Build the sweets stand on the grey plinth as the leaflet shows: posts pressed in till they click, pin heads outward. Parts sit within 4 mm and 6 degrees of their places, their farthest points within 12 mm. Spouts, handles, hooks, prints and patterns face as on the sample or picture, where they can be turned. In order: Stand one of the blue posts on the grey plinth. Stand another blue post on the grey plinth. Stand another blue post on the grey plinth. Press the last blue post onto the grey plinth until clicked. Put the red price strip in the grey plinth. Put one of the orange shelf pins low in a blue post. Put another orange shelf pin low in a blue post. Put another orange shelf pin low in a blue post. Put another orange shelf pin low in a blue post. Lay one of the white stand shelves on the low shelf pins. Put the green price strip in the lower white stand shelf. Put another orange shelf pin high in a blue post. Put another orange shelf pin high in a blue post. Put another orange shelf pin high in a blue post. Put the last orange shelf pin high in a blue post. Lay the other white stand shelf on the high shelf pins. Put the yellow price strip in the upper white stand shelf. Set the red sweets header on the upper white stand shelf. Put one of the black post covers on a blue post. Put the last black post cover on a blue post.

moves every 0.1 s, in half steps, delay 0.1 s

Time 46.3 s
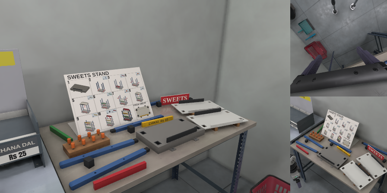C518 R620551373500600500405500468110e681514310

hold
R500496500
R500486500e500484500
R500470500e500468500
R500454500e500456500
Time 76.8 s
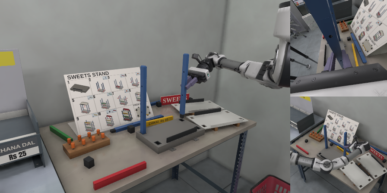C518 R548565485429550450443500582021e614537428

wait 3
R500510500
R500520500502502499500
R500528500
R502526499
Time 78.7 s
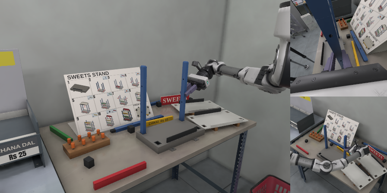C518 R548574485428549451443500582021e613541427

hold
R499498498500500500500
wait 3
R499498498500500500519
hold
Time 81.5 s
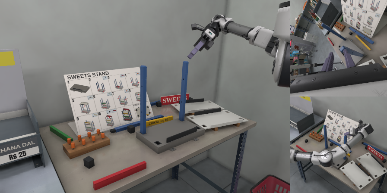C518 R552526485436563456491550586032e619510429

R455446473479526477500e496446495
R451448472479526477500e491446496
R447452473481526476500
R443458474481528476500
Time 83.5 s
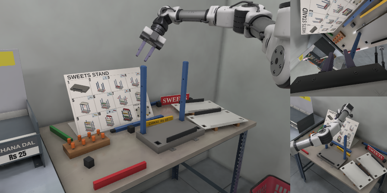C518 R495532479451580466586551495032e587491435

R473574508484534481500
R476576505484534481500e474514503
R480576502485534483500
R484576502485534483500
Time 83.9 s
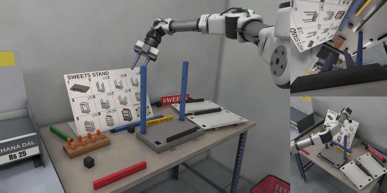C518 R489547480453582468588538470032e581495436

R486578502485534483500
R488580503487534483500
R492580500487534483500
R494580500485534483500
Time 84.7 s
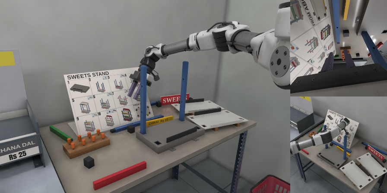C518 R485580480458586471567508426032e573506438

R498594501494516493500
R500574500497508497500
R500550500
R500530500
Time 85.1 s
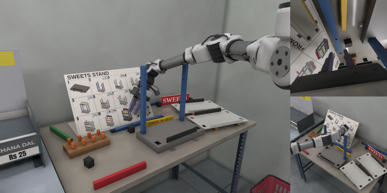C518 R485599480459587472558500418032e569516438

R500516500
hold
hold
hold
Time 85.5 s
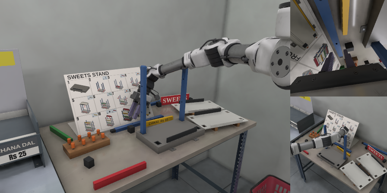C518 R485603480459587472557500418032e568519438

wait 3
R502514499
R502528501
R502540501
R501538502
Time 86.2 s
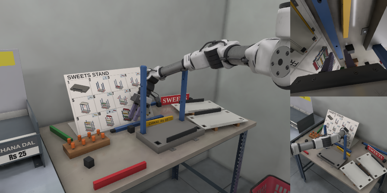C518 R485607480459587472557500418032e568521437

R499534498
R500528500
R500520500
R500514500
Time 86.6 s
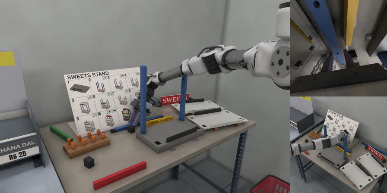C518 R485613480459587472557500418032e566526437

hold
hold
R500500500500500500480
hold
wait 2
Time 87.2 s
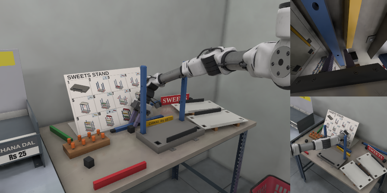C518 R485614480459587472557500418032e565527436

hold
hold
hold
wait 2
Re506516500
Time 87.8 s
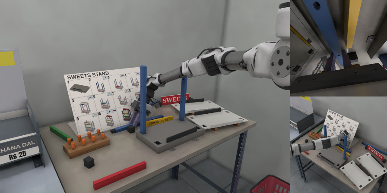C518 R485614480459587472557500418022e565527436

Re514528498
R500500500e517534495
Re515534494
R498498501e512534492
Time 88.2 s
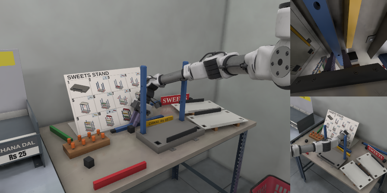C518 R485614480459587472557500418022e567531436

R501500502e505524496
hold
hold
hold
R500478500502500499500
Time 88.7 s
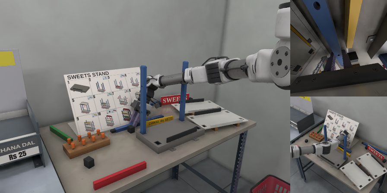C518 R485614480459587472557500418022e569536435

R502454499503500497500
R506424500506500492500
R511410501508500485500
R517402501516500477500
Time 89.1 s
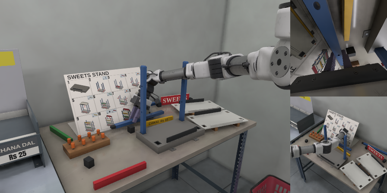C518 R485606480461588474557501418022e572530437

R523404500521500471500
R531406500524500468500
R537408498524500466500
R546410495523500464500
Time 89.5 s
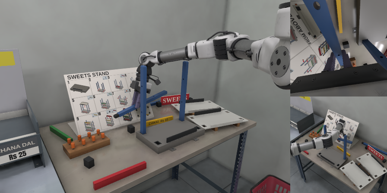C518 R490587480478597486557501418022e575511438

R552410494523500464500
R562414493524498466500
R568418491524500466500e517420479
R578424489524500466500e531444483
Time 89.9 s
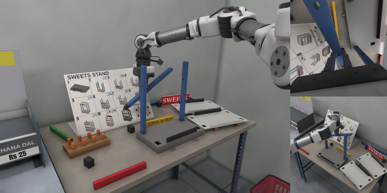C518 R500569479502600503557501418022e576491435

R585428485523500464500e542468488
R593436482523500464500e552488494
R597442481524500466500e557494495
R603454473524500466500e554480487
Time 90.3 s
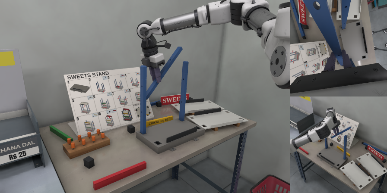C518 R517554476525595519558501418022e584482432

R607468468524500466500
R611492465523502464500e549478482
R611516467523502464500e547502491
R608540472521500465500e536510496
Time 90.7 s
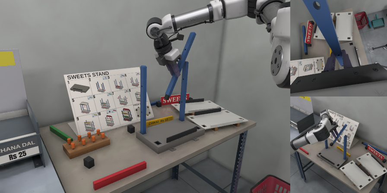C518 R538547470546582535558502418022e595477428

R600554478522500467500e521510500
R581574484522502467500
R559590490521500469500
R534590497514500477500
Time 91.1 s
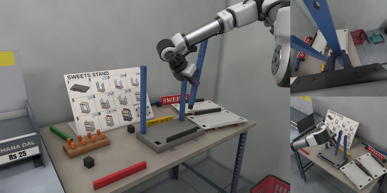C518 R556555465562565545558501418022e600480429

R518578497509500487500
R506556498505500495500e475536515
R502538499e479518508
R500518500e486504502
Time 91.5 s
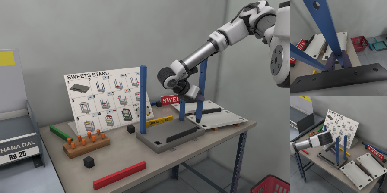C518 R563574464571550550558501418022e593490434

R500508500500500500500
R500502500
hold
hold
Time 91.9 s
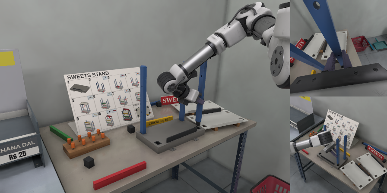C518 R563576464571550550558501418022e592491434

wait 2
R500510500
R500520500
R500526500
R500526500
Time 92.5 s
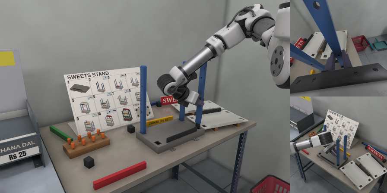C518 R563579464571550550558501418022e591492434

R500526500
R500528500
R500526500
R500522500
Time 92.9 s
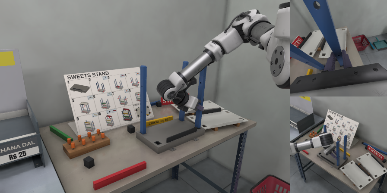C518 R563584464571550550558501418022e590496436

R502524501501500502500
R503528503
R502528501
hold
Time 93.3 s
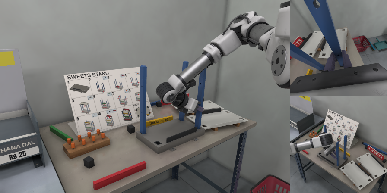C518 R563585464572547551558501418022e588498436

R500504500
R499490498
R499486498
hold
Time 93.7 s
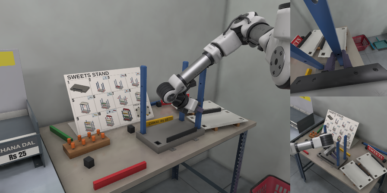C518 R563586464571550550558501418022e589498436

hold
R501496498502500499500
hold
hold
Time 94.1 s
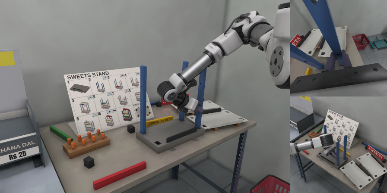C518 R563586464570551550558501418022e590497436

hold
R500498500500500500500
hold
hold
hold
R500500500
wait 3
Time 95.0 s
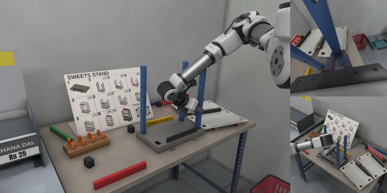C518 R563586464570551550558501418022e590498436

R500500500500500500518
hold
hold
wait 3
R499498498
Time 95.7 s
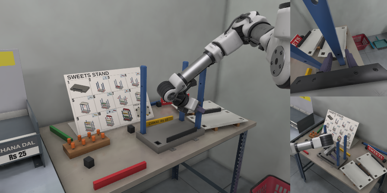C518 R563586464570551550558501418040e590497436

R487484489502500499500
R472466481
R466444482497500505500
R471430493489500513500
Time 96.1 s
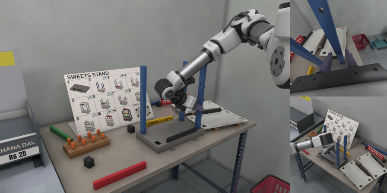C518 R559581462570551550558501418040e589496436

R478430502479498522500
R479438506475496528500
R479446508473496530500
R479448508473496530500
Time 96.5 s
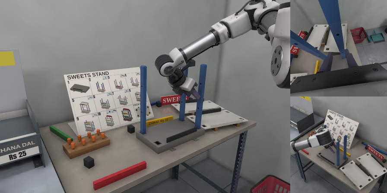C518 R554568462560568543559499419040e596486432

R477448508473496530500
R475446509473496530500
R472446512474494532500
R468446513474494532500
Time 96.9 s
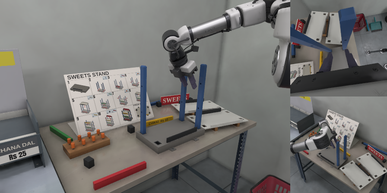C518 R549557464542586530562498422040e608481426

R463446517474494532500
R457448518473494530500
R448454523474492532500
R439462527474492532500
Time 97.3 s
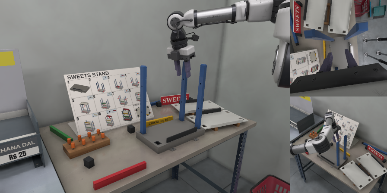C518 R542546467520597515566498425040e613482425

R429478530476494534500
R424494532476494534500
R419512531478492533500
R417524529478492533500
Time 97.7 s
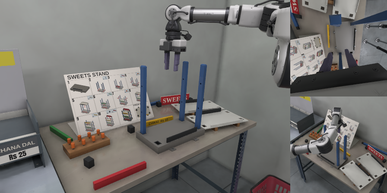C518 R528542474496600498570502428040e609490429

R416538526478492533500
R415546524478492533500
R424550517482492532500
R432548511485492527500
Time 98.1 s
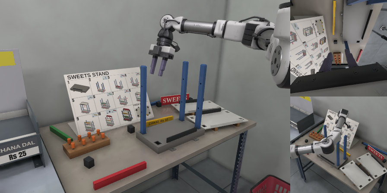C518 R513549479476596484573506432040e599503435

R452540505489494520500
R466530503494496514500
R482516503
R492506502499500504500
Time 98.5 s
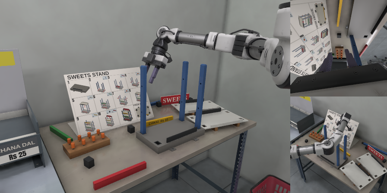C518 R501558480462589474574512434040e592513437

R500500500
hold
hold
B501499499
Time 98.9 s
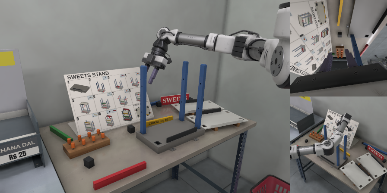C518 R501558481461588474574513434040e592514437

B505495497
B512488494
B519481490
B525475486
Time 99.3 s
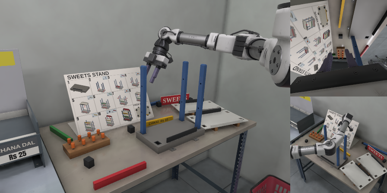C518 R504558485461589475573513433040e593514440

B530469483
B535464480
B539460478
B542457477
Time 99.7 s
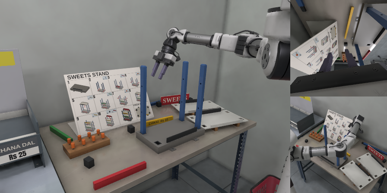C518 R517558509460589477570513430040e603514457

B543456476
B543455476
B543456476
B541457477
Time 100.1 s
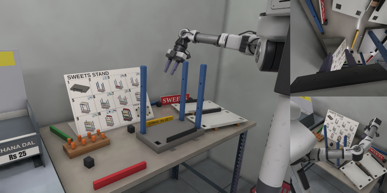C518 R536558539458589479565513425040e618514482

B538460478
B535464480
B531469483
B525475486
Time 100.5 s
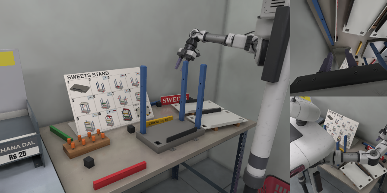C518 R555558565457588482560513421040e634514504

B519481489
B512488493
B506494497
hold
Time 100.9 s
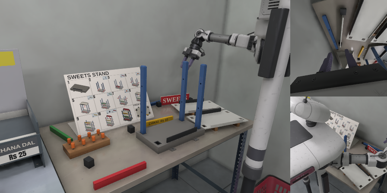C518 R564558577457588483558513420040e643514515

R498498499
hold
hold
hold
R486514502499498504500
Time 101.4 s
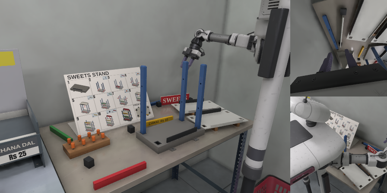C518 R564558577457589483558513420040e643514515

R472528506498498507500
R457548508498498507500
R448560508497498505500
R438574503
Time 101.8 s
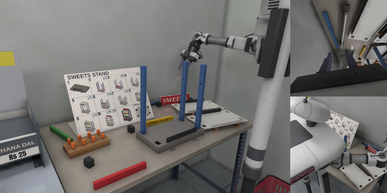C518 R559563578454587482559514420040e640517516

R436580501
R435584497
R438586494
R442588491
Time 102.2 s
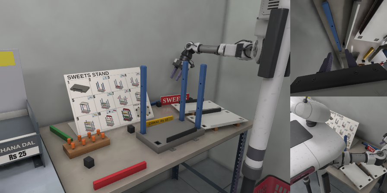C518 R548576578453586480559514421040e629525518

R445586488500500500500
R453576488
R464560489
R478542494
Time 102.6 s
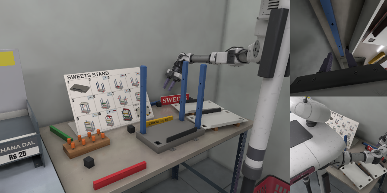C518 R535596576453586480559514421040e619533519

R486530496500498500500
R494516500
R498508501
hold
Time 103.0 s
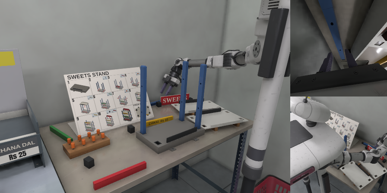C518 R532603575453586479560514421040e615537518

hold
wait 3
R498512501501502502500
R496526501
R498536501
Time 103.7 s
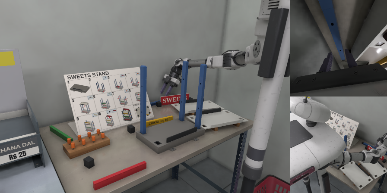C518 R532604575453586480560514421040e615537518

R498536501
R500532500
R500526500
R500520500
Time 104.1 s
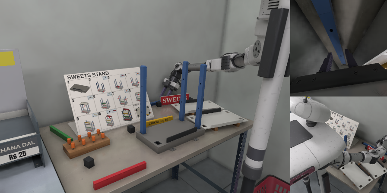C518 R531610575453586480559514421040e613541517

R500512500
R500506500
hold
R500500500500500500472
